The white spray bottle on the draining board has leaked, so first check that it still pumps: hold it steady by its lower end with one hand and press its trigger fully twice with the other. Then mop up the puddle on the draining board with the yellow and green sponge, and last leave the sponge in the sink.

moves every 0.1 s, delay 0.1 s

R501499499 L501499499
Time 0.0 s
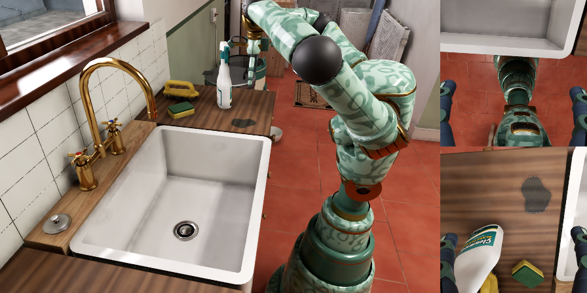C535 R532602526500600500478500402083t500451596i500549597e593570539 L520580443500600500521500598083t500550596i500451597e543550386

R501501498e496506501 L501501499e496506501
R501506498e494518503 L501507499e490516500
R500513499e492529505 L500514498e487526500
R500519499e492536505 L500519498e487532500
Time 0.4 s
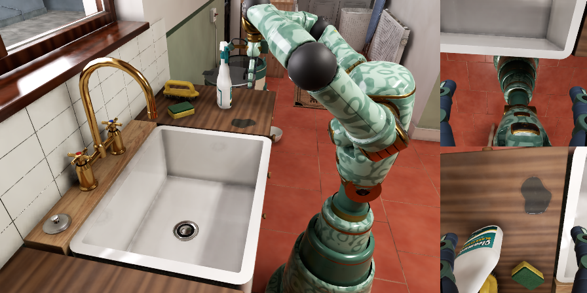C535 R532605526500600500478500402083t500450596i500549597e592574540 L520583444500600500522500598083t500550596i500451597e541553386

R501524499e492538505 L501524499e486535500
R502525499e494536504 L501525499e487534500
R501521499e494531502 L501522498e490530501
R501520499e493530502 L501521498e491529501
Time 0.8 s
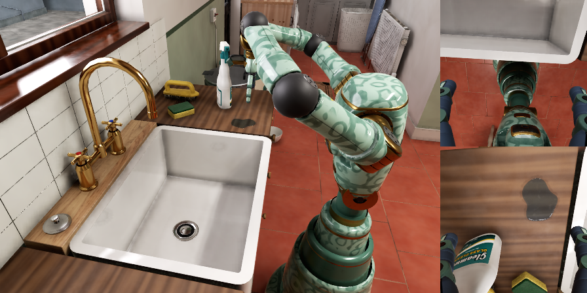C535 R531614526500600500478500402083t500450596i500549597e589590542 L520592444500600500522500598083t500550596i500451597e536567385

R501519498e494528501 L501519499e492527502
R501519498e494527501 L501518499e493527503
R501520499e493529501 L501521499e492529502
R501520499e493529501 L501521499e492529502
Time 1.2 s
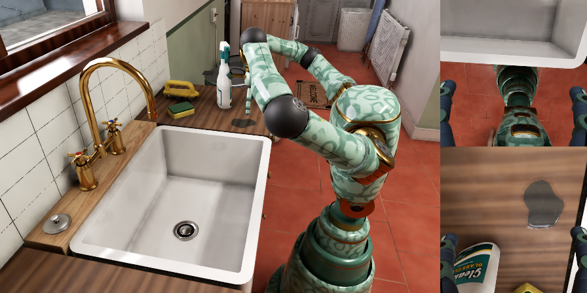C535 R531625526500600500478500402083t500450596i500549597e588603543 L520602444500600500522500598083t500550596i500451597e533579385

R501520499e493528501 L501520498e492529502
R501521499e494528501 L502520498e491529502
R501518499e495523501 L502518499e492526503
R502516498e496519501 L502516499e493525503
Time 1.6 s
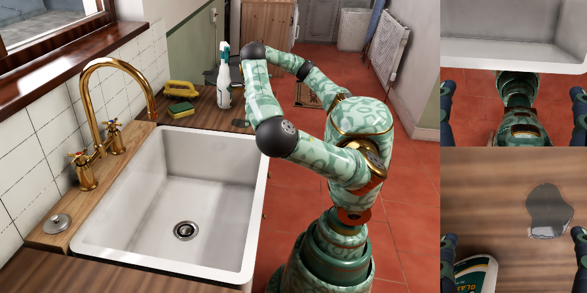C535 R531634526500600500478500402083t500450596i500549597e586616544 L520611443500600500521500598083t500550596i500451597e529592386

R502515498e497518501 L502516499e493526504
R501512499e496517500 L501513498e493525505
R501505499e496511500 L501506498e495517504
hold
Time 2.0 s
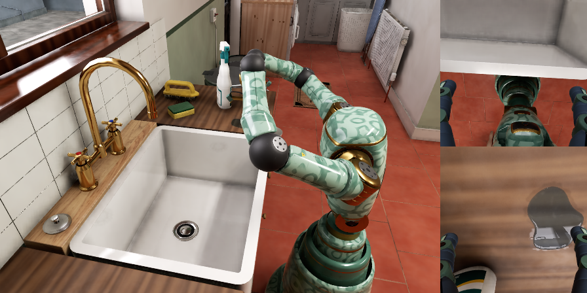C535 R531640526500600500478500402083t500450596i500549597e585624545 L520618443500600500521500598083t500550596i500451597e526602387

R502499498
L502500499
hold
hold
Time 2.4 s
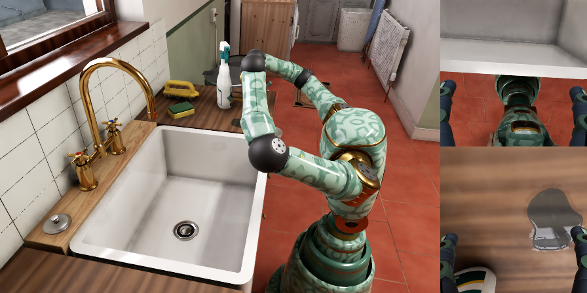C535 R532640526500600500478500402083t500450596i500549597e585624545 L520617443500600500521500598083t500550596i500451597e526603388

R499499500503502503500t500503501i500498501 L501499502504502502500t500496501i500504501e501499498
R497499500505505506500t500511503i500484504e502495500 L501499505507505504500t500490503i500516504e504495494
R495499501508508509500t500502500i500496500 L501498508511507506500t500498500i500504500e506493491
R493499502510509511500t500507502i500487503 L501497510513509507500t500494501i500511502e505496490
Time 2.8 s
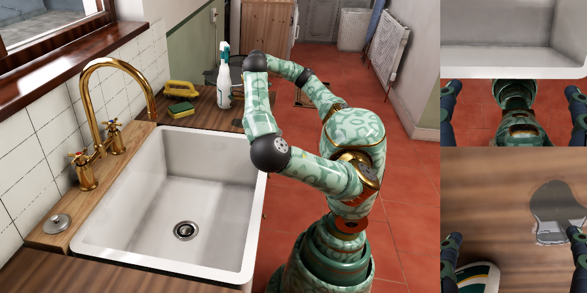C535 R530640526494600505473503404075t500456598i500542599e586624545 L520617445496600507526494596075t500544598i500458599e527602386

R492499502510510511500t500521501i500468498 L501497511514510507500t500480501i500530499
R492499502510510511500t500503500i500496500 L501497511515509507500t500497500i500504500
R493499502511510512500t500512500i500481498 L501498511515509507500t500487500i500520498
R493499502511510512500t500485497i500523497 L501498511514510507500t500513497i500480497
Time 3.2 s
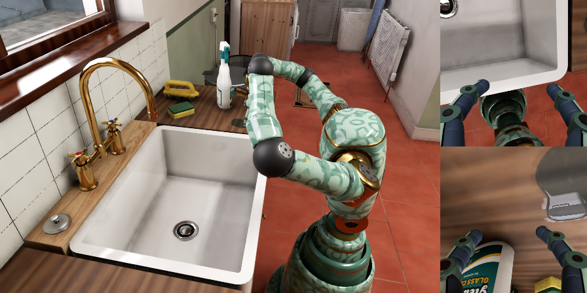C535 R526640528480595522458512410047t500467599i500525600e587623545 L520616451488595529541478589049t500534599i500474600e528602382

R492500502511510512500 L501497512514510508500
R492500502511510512500t500487497i500521497 L501497512515509508500
R493499502510510512500 L501497512515509507500
R493499502510510511500 L501498512514510507500
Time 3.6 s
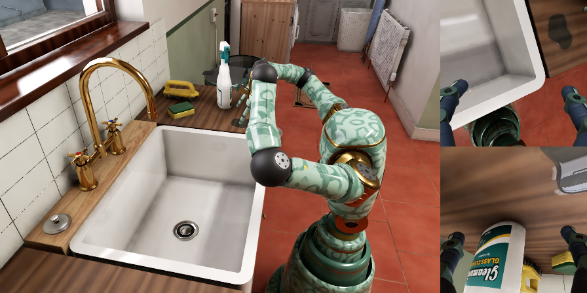C535 R523640530468585542442517420078t500455597i500543598e586624545 L520615457484585551556465575075t500544597i500458598e527606379

R492500502511510511500 L500497514514510508500
R492500502511510512500e490498496 L500497516514510508500
R492499502510510512500e491499497 L501497518513510508500
R492499502510510512500e489499496 L502496520513511508500
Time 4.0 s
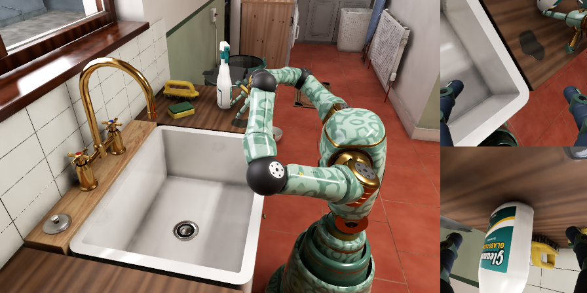C535 R519639531462571559428518433081t500454596i500545597e583624544 L520614464484570570571459557078t500545596i500456597e525612378

R492500502511510511500 L501495522513511509500
R492500502511510511500 L501495524512511509500
R492500503510510512500 L501496526511512509500
R492499503510510512500 L501495528511512509500
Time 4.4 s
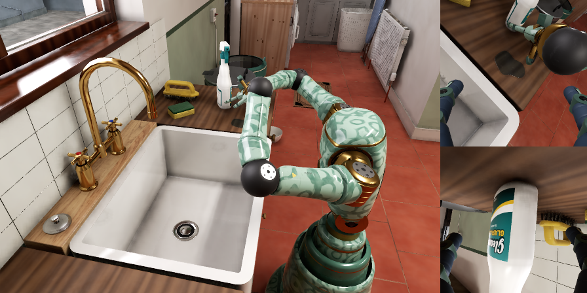C535 R515639533462554575416513448081t500454596i500545597e579624542 L520612475489554584584460536078t500545596i500456597e522616382

R492500502511510512500 L500494530511511510500
R493500502510510511500e486495492 L500494532511512510500
R494499502509509509500e487489491 L501494533511512510500
R495498501507507508500e489487491 L501493533510512510500
